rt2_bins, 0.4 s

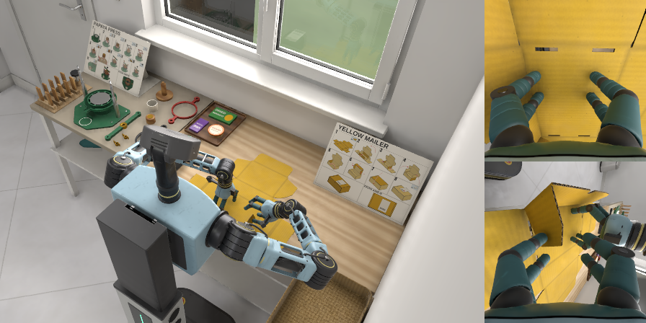R 407 -96 80, 0 79 -62, 0 62 79, 50, tips 19 -33 131, 19 33 131, -19 33 131, -19 -33 131. L 413 48 17, 0 0 -100, 100 0 0, 70, tips 19 43 131, 19 -43 131, -19 -43 131, -19 43 131. Base. Camera -531 -607 1492, 59 36 -72, 55 -84 3

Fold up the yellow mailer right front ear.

0 123 149 125 128 128 128 145 128 128 127 128 128 128 128 128 128 128 128 128 128 128 128 128 128 128 103 128 128 128 128 128 128 128 128 128 128 128 128 128 128 128
